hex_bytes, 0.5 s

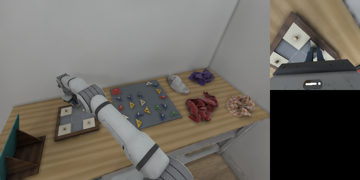R -434 721 618, 0 100 1, 41 -1 91, 11. Base. Camera 1577, 0 68 73, 100 0 0

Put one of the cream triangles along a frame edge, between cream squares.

8007FF8B88008007E3FFF800800800
